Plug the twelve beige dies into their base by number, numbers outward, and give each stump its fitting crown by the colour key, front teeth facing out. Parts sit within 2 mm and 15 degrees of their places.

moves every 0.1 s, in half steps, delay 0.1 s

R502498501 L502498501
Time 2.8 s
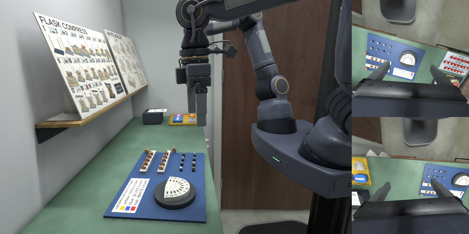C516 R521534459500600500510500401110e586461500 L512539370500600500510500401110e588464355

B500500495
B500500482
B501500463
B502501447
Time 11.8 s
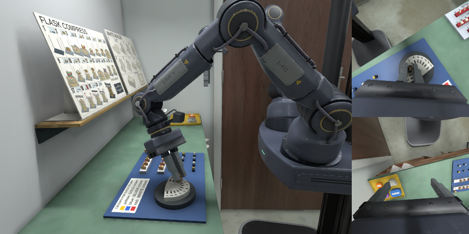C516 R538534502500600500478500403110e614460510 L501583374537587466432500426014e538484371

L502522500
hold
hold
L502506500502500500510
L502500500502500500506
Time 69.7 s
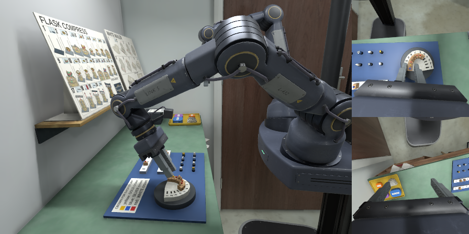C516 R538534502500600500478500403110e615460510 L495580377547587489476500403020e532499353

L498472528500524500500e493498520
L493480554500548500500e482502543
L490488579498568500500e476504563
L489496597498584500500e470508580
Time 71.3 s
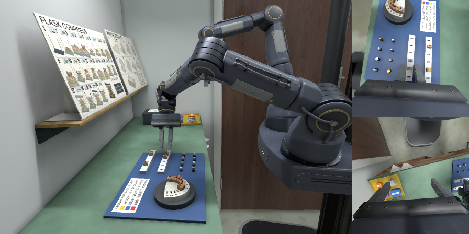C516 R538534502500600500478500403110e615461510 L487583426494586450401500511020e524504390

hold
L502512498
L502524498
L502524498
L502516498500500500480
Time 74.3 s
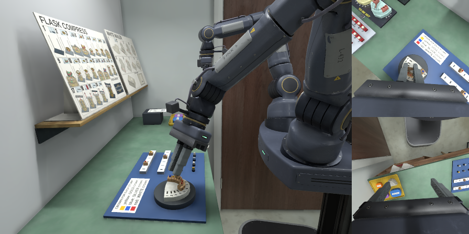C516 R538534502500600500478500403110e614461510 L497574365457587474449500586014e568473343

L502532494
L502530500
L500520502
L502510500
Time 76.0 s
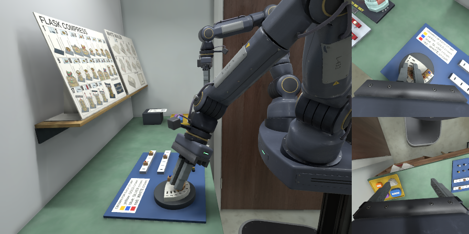C516 R538534502500600500478500403110e614460510 L497583364457587475451500587014e563478339

L502514500
L502518500
L502516500
hold
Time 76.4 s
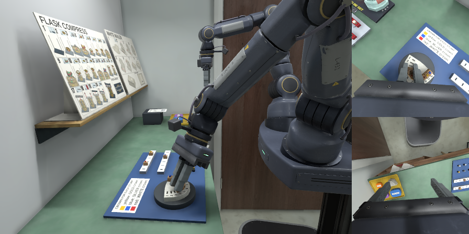C516 R538534502500600500478500403110e614460511 L497584364456586475451500587014e562479339

hold
L502508500502500498510
L502500500502500498506
L502498500
hold
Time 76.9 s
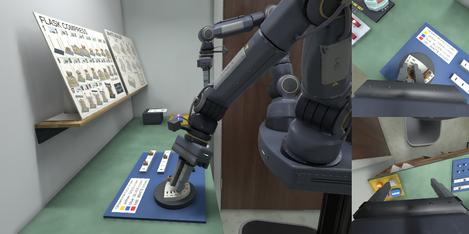C516 R538534502500600500478500403110e614461511 L497584364457587475450500587023e562479339

hold
hold
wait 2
L502492500
L502484500
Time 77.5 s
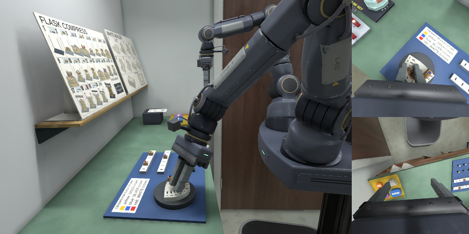C516 R538534502500600500478500403110e614460510 L497584364457587476451500587020e562478339

L500474500
L500468502
L499468516500492500500
L496472534500482500500
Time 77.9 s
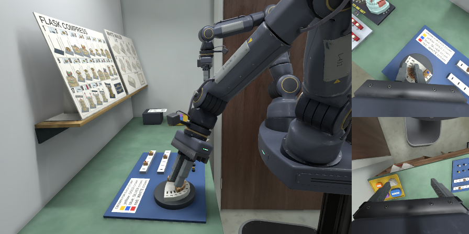C516 R538534502500600500478500403110e614460510 L497580364457587476450500587020e565476341

L488482563500468500500
L481488589500454500500
L478496607498444500500e385554563
L479502621498438500500e381562587
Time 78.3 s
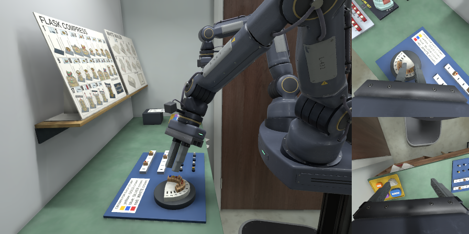C516 R538534502500600500478500403110e614460510 L494575376463587467433500574020e555479346

L481506625500436500500e392564608
L481508625500434500500e409564619
L482516613498440500500e430564614
L485522595498450502500e450562601
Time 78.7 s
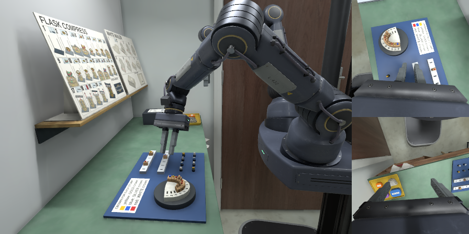C516 R538534502500600500478500403110e614460510 L489577403483587454407500536020e533492367

L490526567500466502500
L492526541502478502500
L497524518
L500520506500498500500
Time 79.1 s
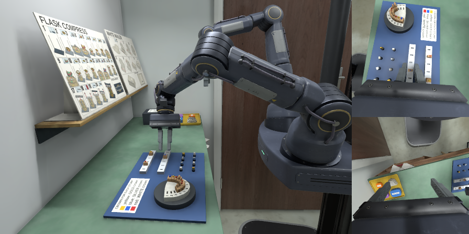C516 R538534502500600500478500403110e615461510 L487582418496587450400500508020e525502384

L500512498
L500504498
hold
hold
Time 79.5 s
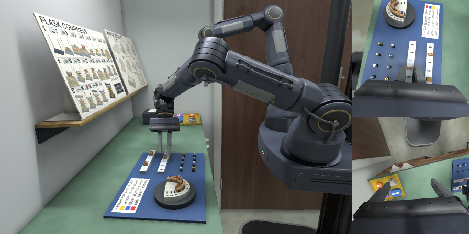C516 R538534502500600500478500403110e615461510 L486585419496586450400500507020e524504385

L502508498
L502516498502502500500
L502516498
L502510498500502502480
hold
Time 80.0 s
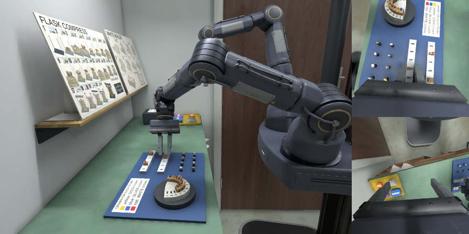C516 R538534502500600500478500403110e615461510 L486588419496587451400500508020e523505385

L502500500500500500500
hold
hold
hold
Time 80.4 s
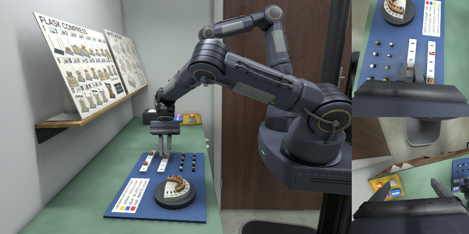C516 R538534502500600500478500403110e615461510 L486588419496587450400500508015e523505385

hold
L502488500
L502476500
L502458500
L502450496500502500500
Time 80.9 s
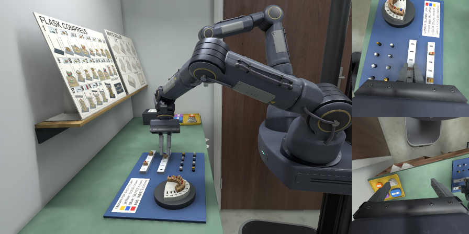C516 R538534502500600500478500403110e615461510 L487586419496587450400500508014e524504385

L503454482500510500500
L506460464500520500500e518468457
L510468433500538500500e530458426
L513472407500556500500e548444399
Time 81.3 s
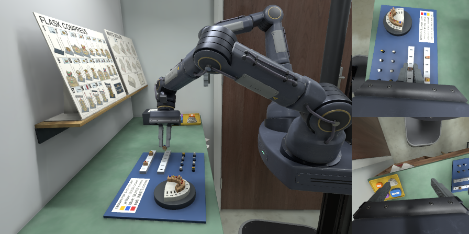C516 R538534502500600500478500403110e615461510 L487577415492587451401500516014e527498380

L516480385500570500500e571438382
L517484375500576500500e595436374
L519490371500580500500e617438381
L521494375500580500500e635440400
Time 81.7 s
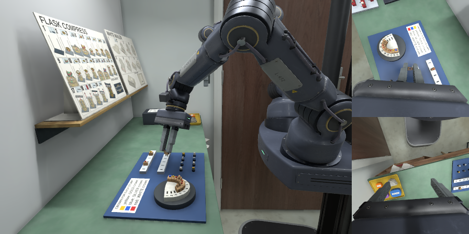C516 R538534502500600500478500403110e615461510 L489573393470587460419499559014e542485357

L522500387500574500500e630448429
L519506405500564500500
L512514433500546500500
L508520459500528500500
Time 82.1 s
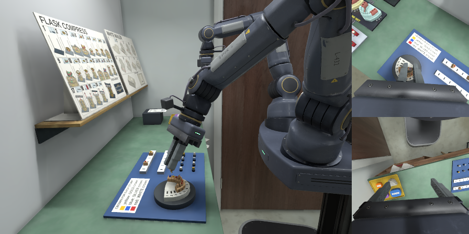C516 R538534502500600500478500403110e614460510 L493573369454587480460500592014e568474341

L503528482
L504534494500504500500
L502530500
L502522500
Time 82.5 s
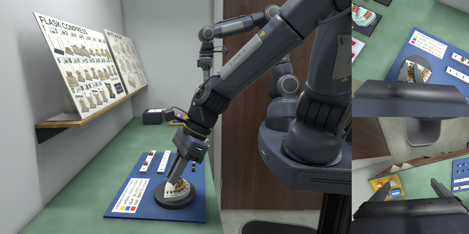C516 R538534502500600500478500403110e614460511 L494579364452587487473500596014e570475338

hold
L502502502
hold
hold
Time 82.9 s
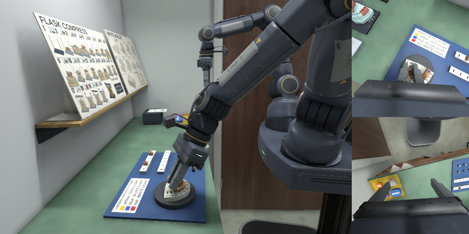C516 R538534502500600500478500403110e614460510 L494582364452587487473500596014e568477337

L504500500
L504502500500502498500
L504504500
L502504500
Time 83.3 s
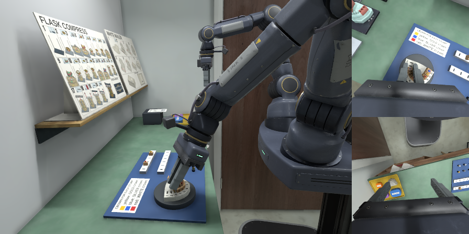C516 R538534502500600500478500403110e614460510 L495582364452587487474500596014e568477337

L502504502
L502504502
L502506500
L502506498
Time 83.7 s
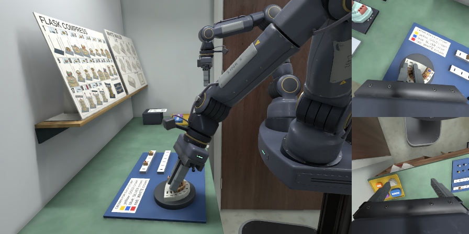C516 R538534502500600500478500403110e614460510 L495583364452587487474500596014e567477337

L502506498
L502508500
L502516500
L502522500
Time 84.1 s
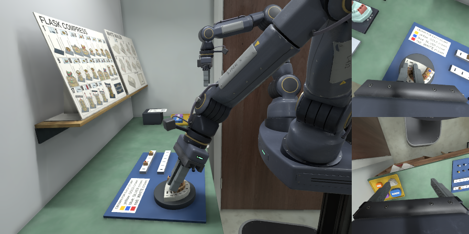C516 R538534502500600500478500403110e614460511 L495583364452587487474500596014e567478337

L502520500
hold
hold
L502508500502500498510
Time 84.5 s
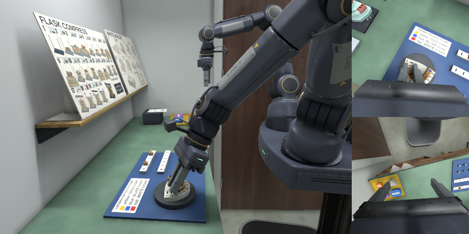C516 R538534502500600500478500403110e614460511 L495584364451586486473500596014e566478336

L502500500502500498506
L502498500
hold
L502498500
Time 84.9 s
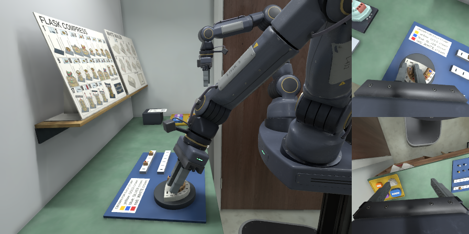C516 R538534502500600500478500403110e614461511 L494584364452587487473500596020e566478337

hold
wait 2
L502492500
L502484500
L502472500
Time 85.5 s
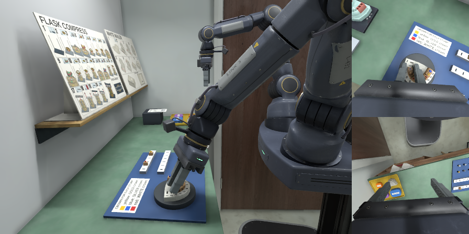C516 R538534502500600500478500403110e614460510 L495584364452587487473500596020e566478337

L500468502500498500500
L495468512500490500500
L485472527500478500500e478506507
L471480552500460500500e439526511
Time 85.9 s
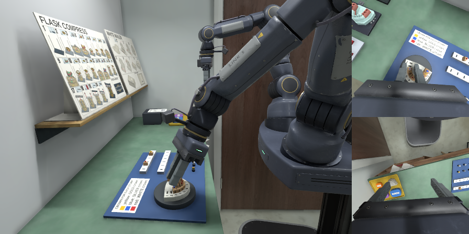C516 R538534502500600500478500403110e614460510 L494578365453587486471500596020e569475339

L458490570500444500500
L447496589500432500500
L445500595498424500500
L446504601498420500500
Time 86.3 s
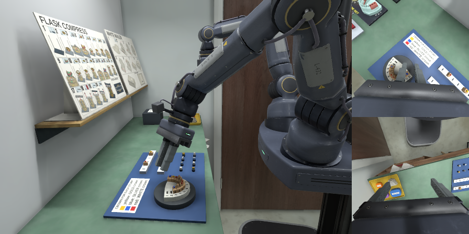C516 R538534502500600500478500403110e614461510 L485576378461587470438499579020e551483345

L448510603498420500500
L453514593498428502500e414578615
L458520580498438502500e434580606
L471524554498458502500
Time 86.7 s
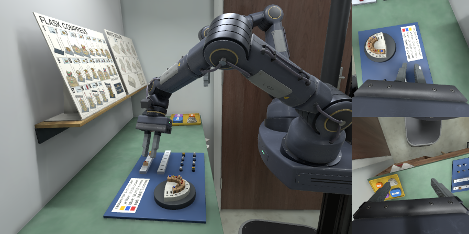C516 R538534502500600500478500403110e615460510 L474578399484587453406500533020e528498369

L482528533500474502500
L493524512500488502500
L498520502
L500510500
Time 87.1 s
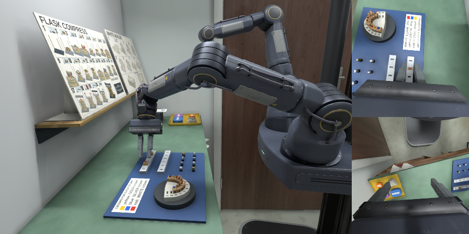C516 R538534502500600500478500403110e615461510 L470583407494587450401500511020e522508381

hold
hold
hold
L502508498
L502514498
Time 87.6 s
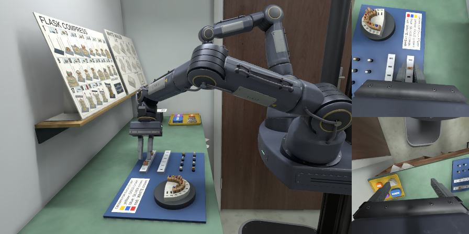C516 R538534502500600500478500403110e615461511 L470585408494586450401500511020e522508381

L502516498
L502510500502500500480
L502506500
L502500500500500500500
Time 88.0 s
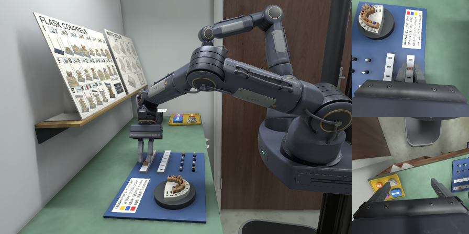C516 R538534502500600500478500403110e615461510 L470588408494587450401500511020e522510381

hold
hold
L502488498
L502476500
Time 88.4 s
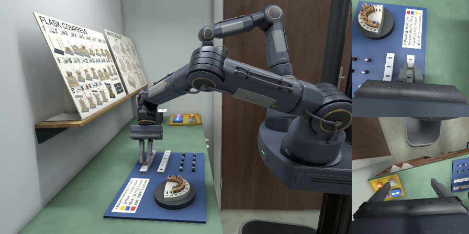C516 R538534502500600500478500403110e615461510 L470588408494587450401500511014e521510381

L502460500
L502452498500498500500
L507454488500488500500
L515462477500474500500
